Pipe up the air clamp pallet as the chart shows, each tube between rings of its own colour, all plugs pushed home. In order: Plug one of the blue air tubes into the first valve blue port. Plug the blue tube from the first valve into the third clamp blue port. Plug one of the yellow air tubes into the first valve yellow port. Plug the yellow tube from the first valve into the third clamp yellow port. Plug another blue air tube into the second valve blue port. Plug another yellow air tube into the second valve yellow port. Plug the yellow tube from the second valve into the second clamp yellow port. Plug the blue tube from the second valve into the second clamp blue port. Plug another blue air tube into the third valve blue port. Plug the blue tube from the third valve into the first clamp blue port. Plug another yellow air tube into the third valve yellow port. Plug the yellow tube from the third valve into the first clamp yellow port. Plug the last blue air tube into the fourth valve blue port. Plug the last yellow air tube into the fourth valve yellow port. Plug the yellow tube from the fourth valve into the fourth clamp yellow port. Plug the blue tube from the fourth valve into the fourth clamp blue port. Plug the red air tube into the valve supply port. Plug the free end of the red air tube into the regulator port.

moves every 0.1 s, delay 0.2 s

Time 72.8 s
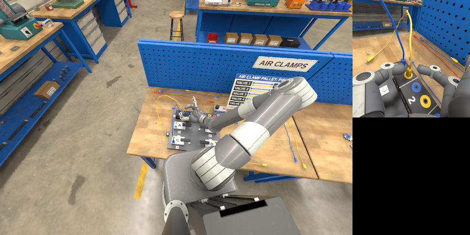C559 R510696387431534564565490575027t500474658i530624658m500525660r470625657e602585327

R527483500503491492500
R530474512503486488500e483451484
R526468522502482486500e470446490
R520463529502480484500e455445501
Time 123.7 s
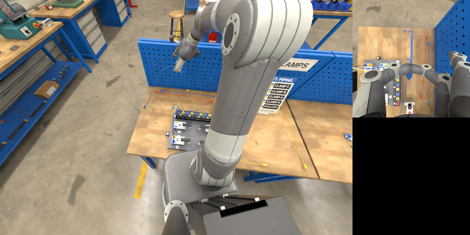C559 R502621411458590508513497599000t500488659i530595677m500506661r470594677e533529311

R548536510499491494500
R547537509499492495500
R547539507500495496500
R547540505500498496500
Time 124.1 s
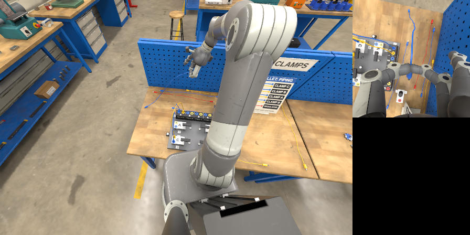C559 R524637415464593501498498600000t500488659i530595677m500506661r470594677e540536323

R546540503500500496500
R545542502501500496500
R544543500
R543543498e526521514
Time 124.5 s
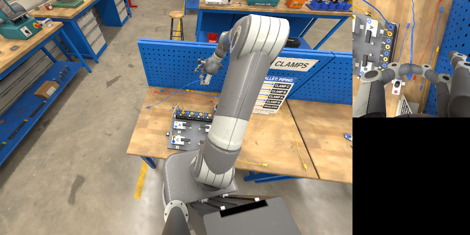C559 R545655417469595500495498600000t500488659i530595677m500506661r470594677e547543332

R542544497
R539543495
R530537493
R517530489501501501500
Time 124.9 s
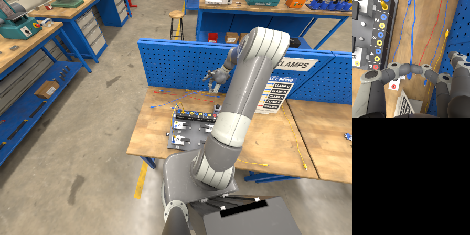C559 R563675416469595500495498600000t500488659i530595677m500506661r470594677e559553338

R502520484503504506500
R490511481505507512500t500525481i500499500m500462466
R479503479506510518500
R472497478508512522500t500526479m500461463
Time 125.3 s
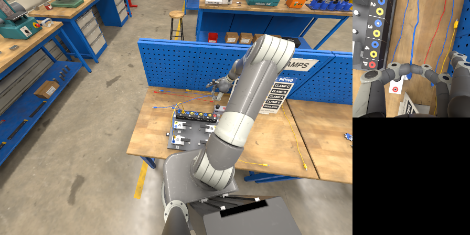C559 R565685410460592506501494600000t500488659i530595677m500506661r470594677e567556336

R470495479509514524500
R470495479509514525500
R470496479509513525500
R470497480509513525500
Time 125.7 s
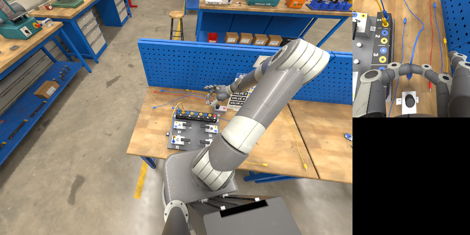C559 R552683401435571526524487596000t500488659i530594677m500506661r470594677e583555324

R467498480509514526500
R465500481509514525500
R465502483508512522500
R464504485507509519500
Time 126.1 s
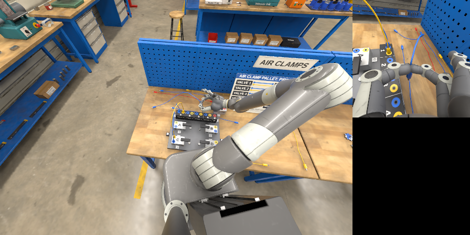C559 R538682393422540549548488587000t500488659i530594677m500506661r470594677e603568312

R466507489504506512500
R470509492502503506500
R477509495
R484507498t500523482i500499501m500464468r500498501
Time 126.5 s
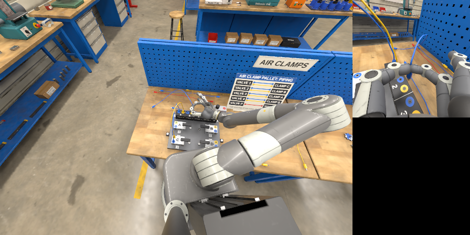C559 R523684388422521559559492581000t500488659i530594677m500506661r470594677e615588307

R492504499t500520485i500493502m500468474r500494502
Rt500517488i500492503m500472479r500493503
Rt500514490i500495502m500476483r500495502
Rt500513491i500501500m500478485r500499500
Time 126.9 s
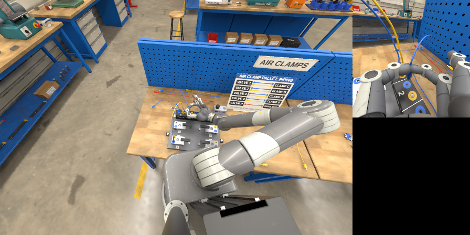C559 R519686387422521559559492581000t500488659i530588679m500506662r470590678e616592308

Ri500504498r500503498
Ri500505498r500505498
R500501500r500505498
R501503498499500501500i500503499m500478484
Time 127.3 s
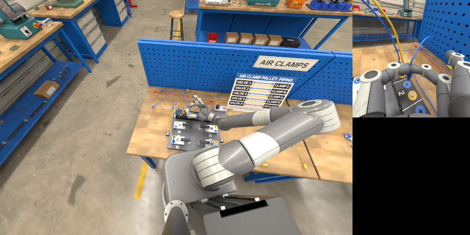C559 R519686387422521559559492581000t500487659i530590678m500506662r470590678e616591308

R503504497i500502499r500502499
R504505497499500501500
R503506497
R500506499500500501500
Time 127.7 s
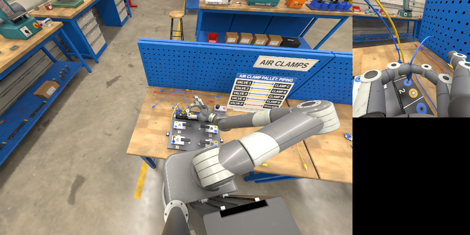C559 R520688386422521558559494581000t500487659i530593677m500506662r470594677e616592308

R498506501i500501500
R497506502
R498506503
R498505502
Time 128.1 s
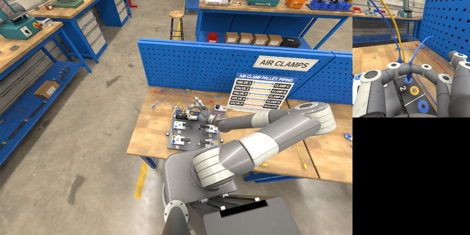C559 R520691386421520558559495581000t500487659i530595676m500506662r470594676e617596308

R499504500
R500504499
R501505500t500517489m500474481r500501500
Rt500519487m500471477
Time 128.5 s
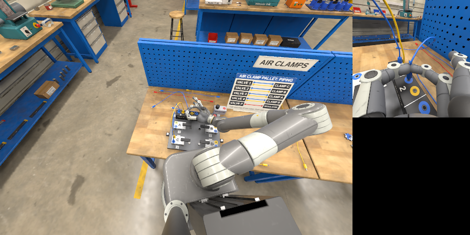C559 R519692387421520558559495581000t500487659i530595676m500506662r470594676e617598309

Rt500521485m500468473
R501502500t500523482m500465469
Rt500525480m500462465
Rt500526479m500461463
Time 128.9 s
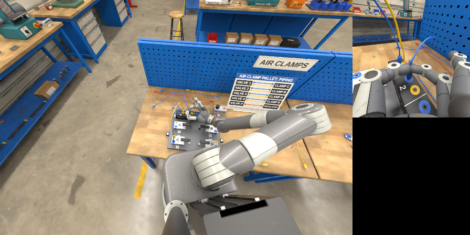C559 R519693387421520558559495581000t500488659i530595676m500506662r470595676e617598310

hold
R501502500500500498500
R500503500500500497500
R500503500500500496500
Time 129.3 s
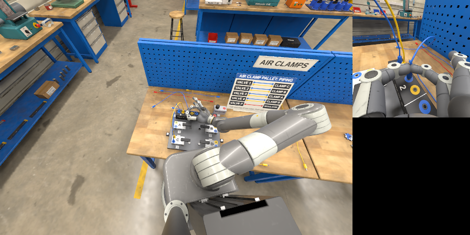C559 R519693387421521558559494581000t500488659i530595676m500506662r470595676e617598310

R501504500500500495500
R501505500499500494500
R501505500499500494500
R501506500500500494500
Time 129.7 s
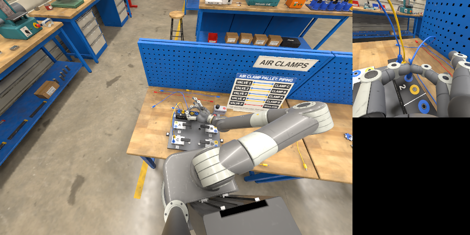C559 R519693387423526558558491581000t500488659i530595676m500506662r470595676e616595310

R502506500500500494500
R503507500499500494500
R503508500499500494500
R503508501500500494500
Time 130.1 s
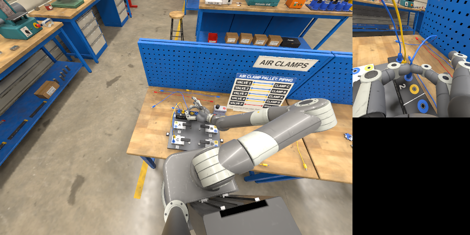C559 R518693387425532558557487581000t500488659i530595676m500506662r470595676e615591311

R503509500500500494500
R502511500499501496500
R502512500
R502514500
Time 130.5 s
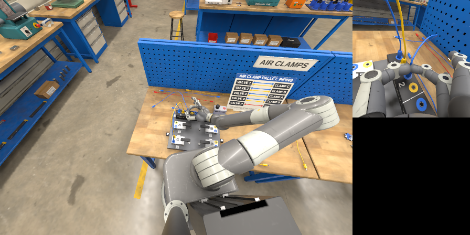C559 R519694387427536558556483581000t500488659i530595676m500506661r470595676e614589311

R502514500
Rm500461464
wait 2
R502510500t500522483i500503498m500465469r500502499
R502505500t500509492i500514492m500483485r500514492
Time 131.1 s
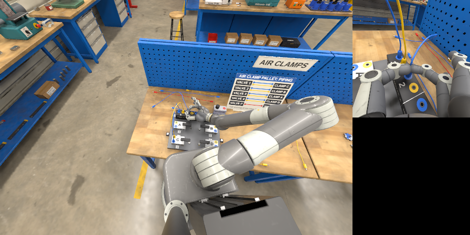C559 R518694387427536558557483581000t500488658i530595676m500506661r470595676e614589311

R502502500t500492500i500524486m500508497r500520488
R502500500t500487500i500521487m500517499r500521487
R502499499t500485500i500515489m500519500r500519487
R502499499t500486500
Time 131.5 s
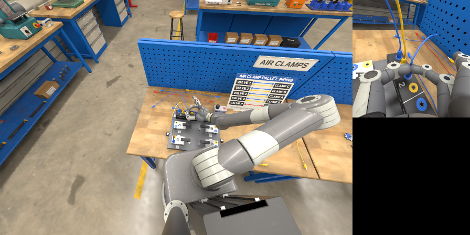C559 R519694387428537558557484581000t500486657i530613667m500509658r470610668e614588310

R505498496t500494500i500508493m500505501
R512498491500499499500t500499500i500505496
R523497485499498498500t500502500i500505496m500498500
R533497480498498496500
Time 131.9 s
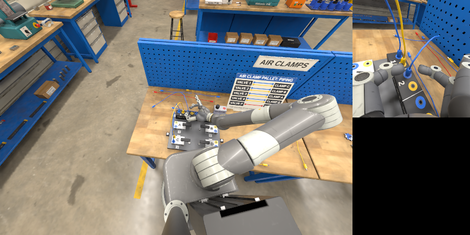C559 R521694385428538558556483581030t500472658i530622660m500525660r470624658e614585308

R542496476497496493500
R548495473495494490500
R550496471494494488500i500502498
R550498470494495487500
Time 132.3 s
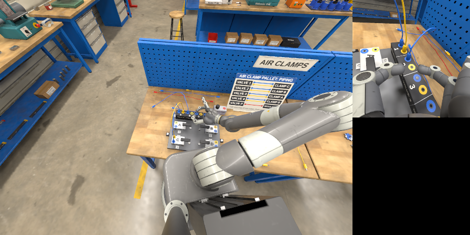C559 R537692376429546553551481584026t500474657i530623659m500524660r470624657e608569302

R550500467495495486500
R548503465496495486500
R547505464496495486500i500503497
R546508464496496485500
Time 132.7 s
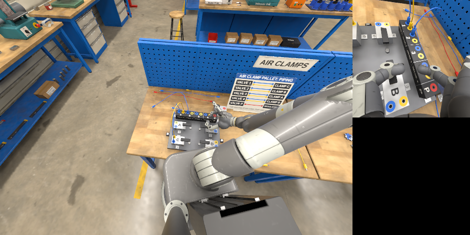C559 R559692361437563544541478589026t500474658i530623659m500524660r470624657e599554296

R545510464496496484500
R545512463496496484500
R545513464495497484500
R545513464495497483500
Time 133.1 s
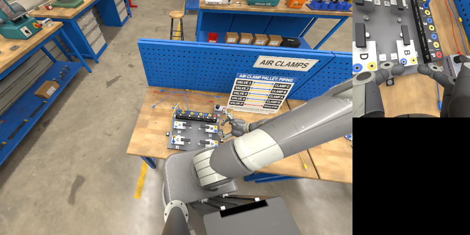C559 R580696345450578538530475592026t500474658i530622659m500523660r470624657e595548291

R544513464494497483500
R544513464494497483500
R544513464493497482500
R545512463492497482500
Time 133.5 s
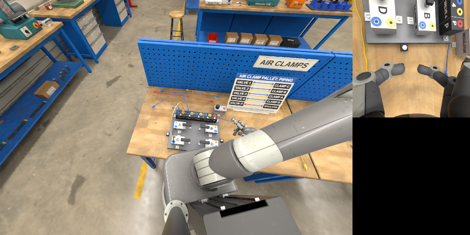C559 R600702329469590530520476595026t500474658i530622659m500523660r470624657e594546288

R545510464492497482500
R545510464492497483500
R545510464491498484500
R544509466491499484500
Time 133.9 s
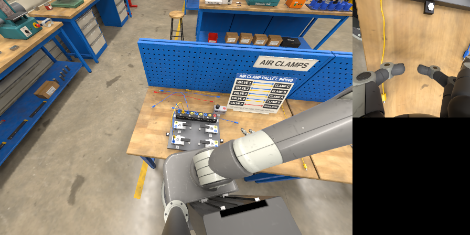C559 R621707312493598519510482598026t500474658i530622659m500523660r470624657e595546286

R539507470492499486500
R533505474493499488500
R524504482495499491500
R515503488497500494500
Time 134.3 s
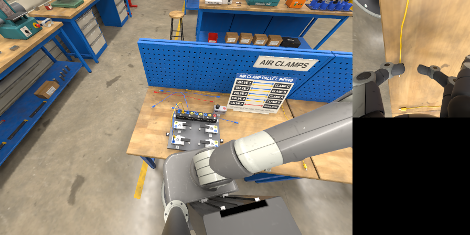C559 R639710297513599508506491599026t500474658i530622659m500523660r470624657e598549286

R507502494
R502501499499500499500
hold
R500500501
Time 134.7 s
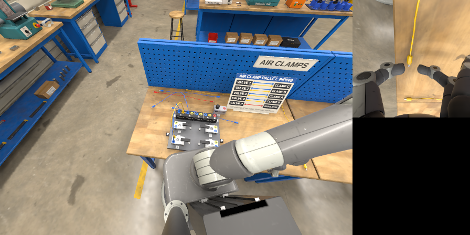C559 R645711293520598504505495600026t500474658i530622659m500523660r470624657e599550285

R500501500
R497506500500502500500
R494512501500504500500
R492517501500505500500
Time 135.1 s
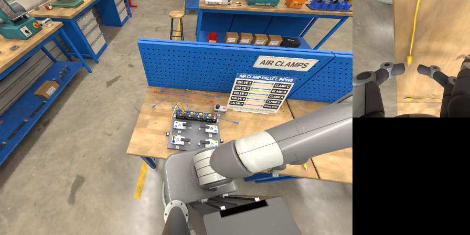C559 R645712293520598504505495600026t500474658i530622659m500523660r470624657e599551286

R492520501500504499500
R494517500500502499500
R497511500
R499505500
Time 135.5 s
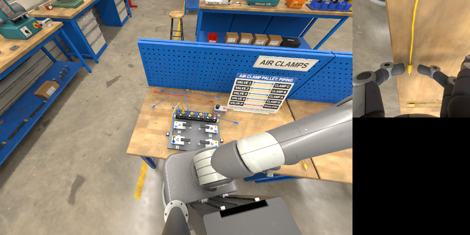C559 R642719293521598502512495599026t500474658i530622659m500523660r470624657e604557285

hold
Rt500503501i500502498m500496500
R500501500t500504501m500495500
Rm500495500
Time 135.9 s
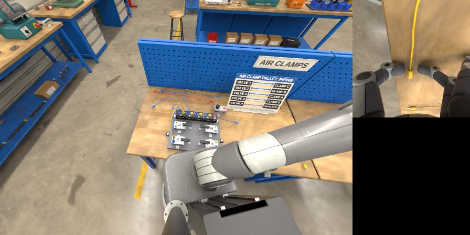C559 R642721293521598502512495599025t500475657i530622659m500523660r470624657e605557285

Rt500503501m500495500
Rt500503501m500495500
Rm500495500
Rt500503500m500495500
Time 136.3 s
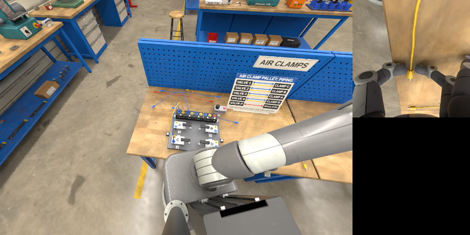C559 R642721293521598502512495599014t500479658i530621660m500516660r470624657e605557285

Rt500504500m500495500
Rm500495500
Rt500504501m500495500
Rt500504501m500496500
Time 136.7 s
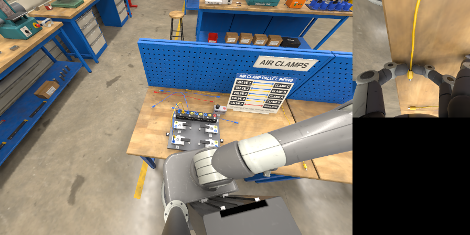C559 R642721293521598502512495599005t500482657i530621660m500511660r470624657e605557285

Rt500504501m500495500
Rt500504500m500495500
Rt500503498m500493496r500499501
Rt500513492i500499500m500478485r500494505
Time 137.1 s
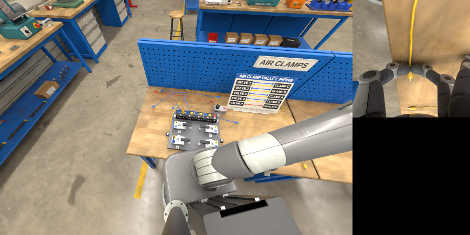C559 R642721293521598502512495599000t500486658i530621660m500507661r470624657e605557285

Rt500522484i500496503m500467471r500493506
Rt500525482i500493505m500464467r500492506
R500502500i500492506r500492506
R500502499t500523484i500492506m500466470r500492506
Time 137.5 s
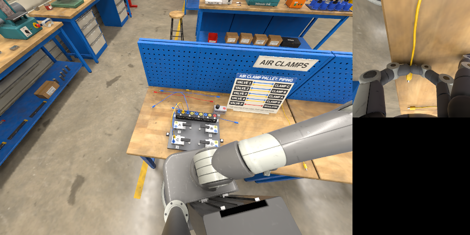C559 R642721293521598503512495599000t500487657i530618663m500506660r470618663e605557284

R500502498t500521486m500467473r500492505
Rt500519487m500470476r500492505
Rt500517489i500495503m500472479r500493505
R500502498t500516490i500497502m500475482r500494504
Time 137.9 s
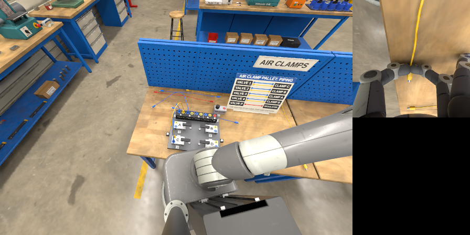C559 R642721294521598504512493599000t500487658i530615665m500506660r470608669e606558282

R500496498t500514492i500498502m500478485r500497501
R500489498498500500500t500511493i500499500m500481487r500502498
R499482499t500509495i500503498m500484490r500505497
R499476501t500507496i500505496m500487492r500506497
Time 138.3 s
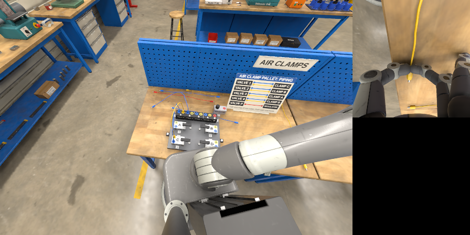C559 R642719293521598504512494599000t500487658i530611668m500506661r470603672e604555283

R500478501t500505497m500491495r500504498
R500484501t500504498i500505496m500493496r500504497
R500492499i500506495r500504497
R500497500r500505497
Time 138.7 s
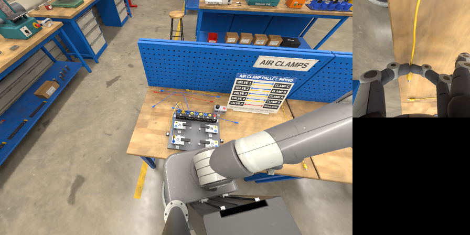C559 R642710293521598503512495599000t500486659i530612668m500506662r470610669e597548286

Ri500506495r500504497
hold
Ri500506495r500502498
Rr500501499
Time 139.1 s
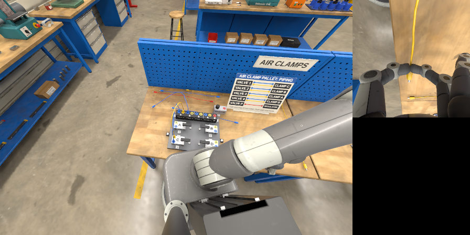C559 R642709293521598503512495599000t500486659i530614666m500507662r470614665e596548287

hold
hold
hold
hold
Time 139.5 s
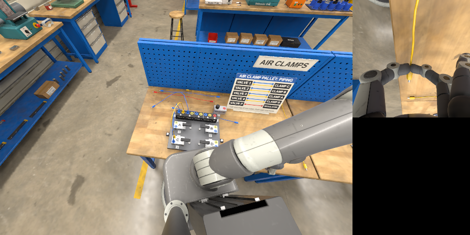C559 R642709293521598503512495599000t500486659i530614666m500507662r470615665e596548287

hold
hold
hold
hold
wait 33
